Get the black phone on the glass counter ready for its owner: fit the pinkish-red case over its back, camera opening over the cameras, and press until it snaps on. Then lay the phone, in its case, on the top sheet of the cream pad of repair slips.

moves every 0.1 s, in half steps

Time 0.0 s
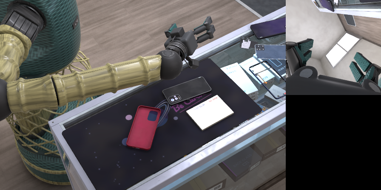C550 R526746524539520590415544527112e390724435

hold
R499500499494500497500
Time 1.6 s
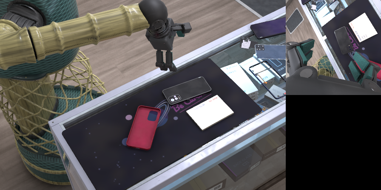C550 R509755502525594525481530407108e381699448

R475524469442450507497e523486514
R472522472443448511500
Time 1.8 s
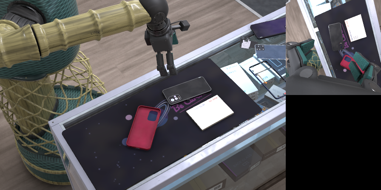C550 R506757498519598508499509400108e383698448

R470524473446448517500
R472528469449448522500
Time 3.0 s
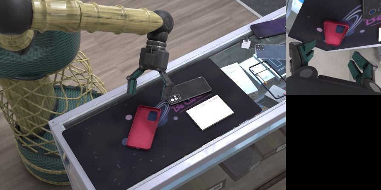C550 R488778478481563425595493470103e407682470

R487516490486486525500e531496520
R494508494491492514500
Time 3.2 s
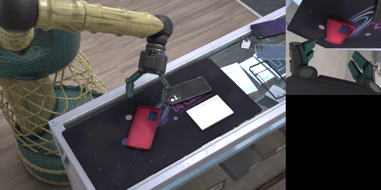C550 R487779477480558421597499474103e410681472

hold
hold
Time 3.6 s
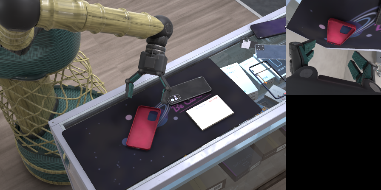C550 R487780477479558421597500475103e411681473

R501514501500498500497
R501524501
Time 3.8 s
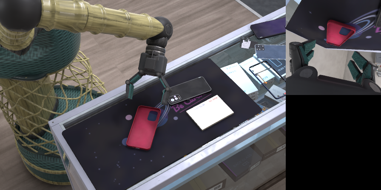C550 R487782477480558421597500476101e412682473

R500534503500498500495
R501538504500496500500e523516494
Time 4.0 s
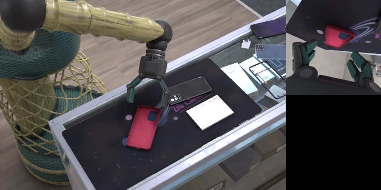C550 R487786477481557420597500476098e414682473

R503538503e521518493
R501532501e518514496
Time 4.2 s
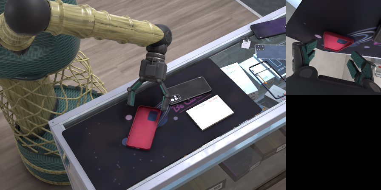C550 R487790477481557420597500477098e417684472

R500524500500500500497e514510497
R499516501
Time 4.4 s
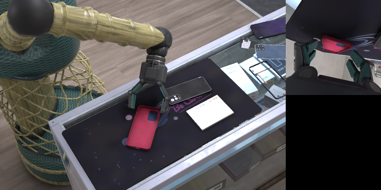C550 R487793477481557420597500477095e419686472

R499510501
hold
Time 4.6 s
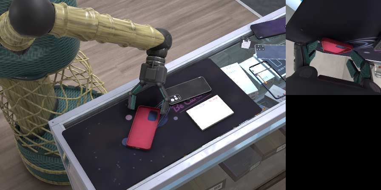C550 R487794477481557420597500477095e419686472

hold
R501500501500500500478
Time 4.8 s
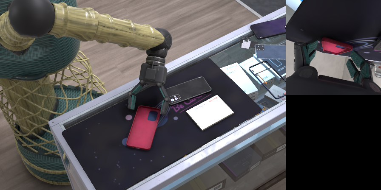C550 R487794477481557420597500477092e419686472

R501500501
hold
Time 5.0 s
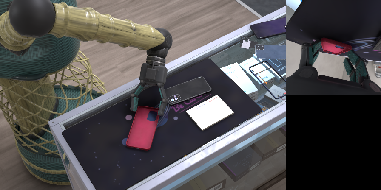C550 R487794477481557420597500477079e420686472

hold
hold
R499500501500500500493
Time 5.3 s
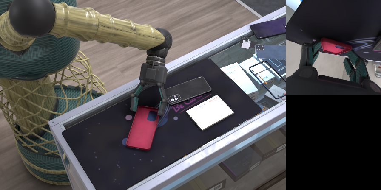C550 R487794477481557420597500477079e420686472

R499500501500500500504
hold
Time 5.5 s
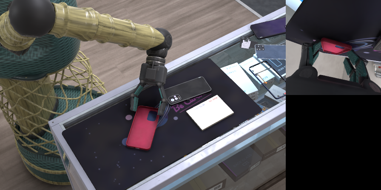C550 R487794477481557420597500477078e419686472

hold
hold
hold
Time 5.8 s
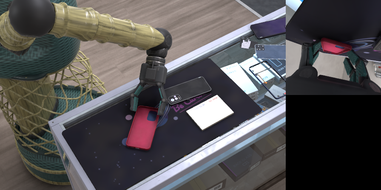C550 R487794477481557420597500477079e419686472

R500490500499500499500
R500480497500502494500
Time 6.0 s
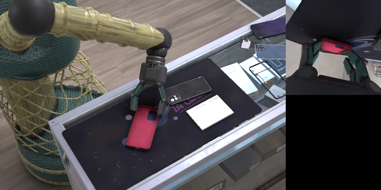C550 R487792477482557420597499477079e419686472

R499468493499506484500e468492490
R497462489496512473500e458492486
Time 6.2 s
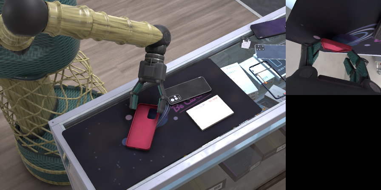C550 R487789476484558420596491474080e416685471

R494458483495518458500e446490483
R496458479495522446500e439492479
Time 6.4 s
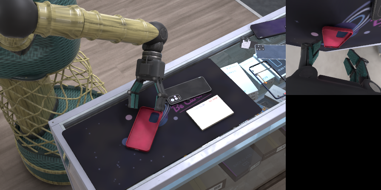C550 R487785474487559420593479469080e410684469

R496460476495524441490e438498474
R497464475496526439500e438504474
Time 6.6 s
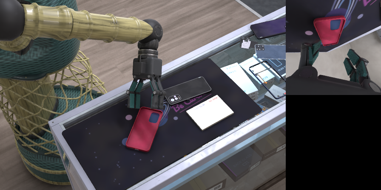C550 R486780471495560420578453459080e402683466

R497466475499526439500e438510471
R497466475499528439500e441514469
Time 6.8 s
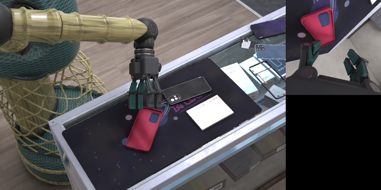C550 R486777469499561421565440453080e395684463

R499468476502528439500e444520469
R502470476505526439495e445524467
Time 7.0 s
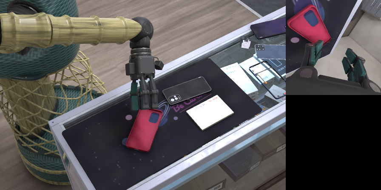C550 R486772465506561421538425445070e389686459

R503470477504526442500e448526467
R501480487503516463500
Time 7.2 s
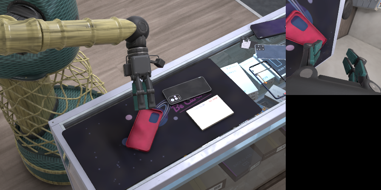C550 R486769463511561422517421441074e383689455

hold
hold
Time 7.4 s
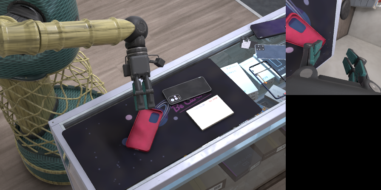C550 R486769463512561422515421441074e381690455

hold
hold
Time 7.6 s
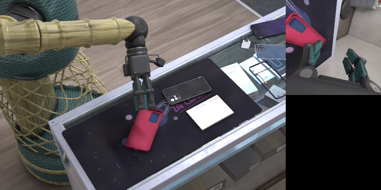C550 R486769463512561421515421441074e381690455

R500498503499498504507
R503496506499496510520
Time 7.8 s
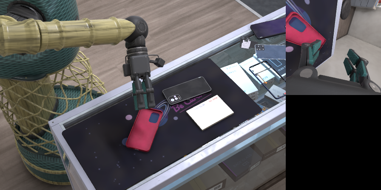C550 R486769463512561421518421442087e382690455

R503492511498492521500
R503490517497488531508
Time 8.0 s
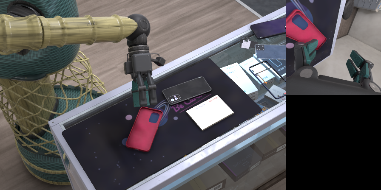C550 R487768464509561421528423443097e383688457

R504492521498484544500e537474531
R507494524498480555500e548474534
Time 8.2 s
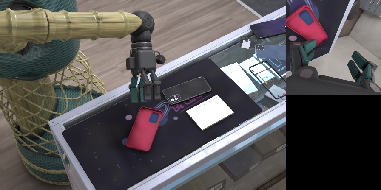C550 R487767466505561421540427445102e387685460

R508504528500478562500e558474541
R508514531503476568500e566480541
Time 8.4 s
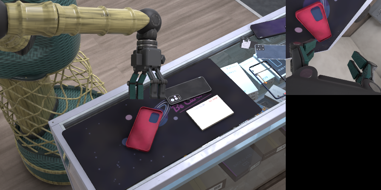C550 R488768470495561421566443451102e393682465

R507524533504474569500e571490537
R507534530507476566500e573496531
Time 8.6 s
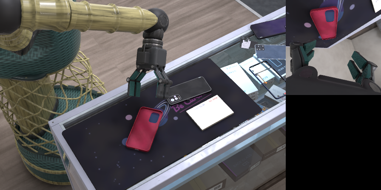C550 R489771473486560421583464458102e401680469

R507540527510480561500e571504526
R507538524508482551500e562510520
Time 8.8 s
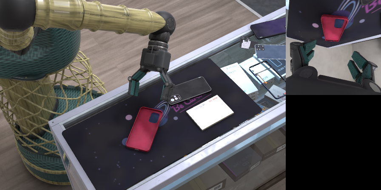C550 R490776476479559422592485464102e409681472

R503530517507486535500e544508516
R501518510506492523500e528494523
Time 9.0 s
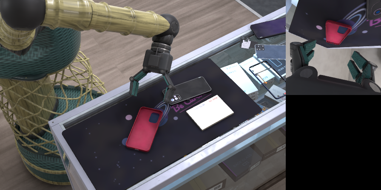C550 R490779478475558422595497468102e414682474

R500508506e514490520
hold
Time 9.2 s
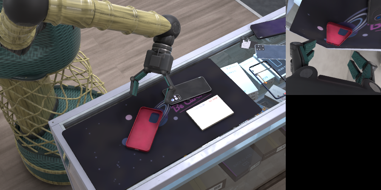C550 R490780478474557422595500469102e416680476

R500498500500500500500
hold
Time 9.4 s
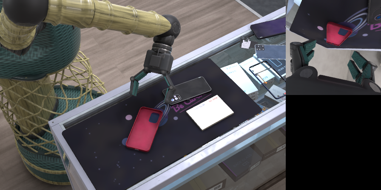C550 R490780478474557422595500469102e416680476

hold
hold
R499500501
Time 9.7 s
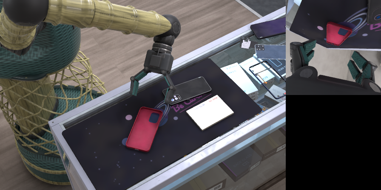C550 R490780478474557422595500469102e416680476

hold
R499500501
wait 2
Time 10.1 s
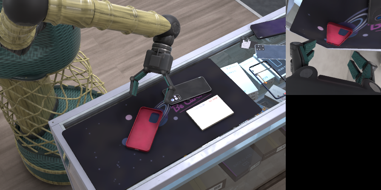C550 R490780478474557422595500469102e416680476

hold
R500506500
R499512499
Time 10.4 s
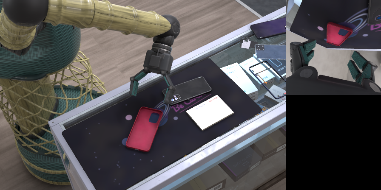C550 R490780478474557422595500469102e416680476

R497524494500498500500
R497534492500498500496
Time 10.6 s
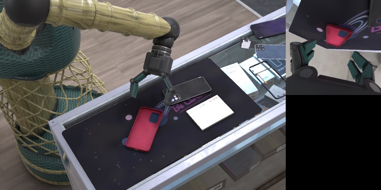C550 R490782478475557422595500469102e417681476

R497538492e514518489
R497538494500498500495e516518487
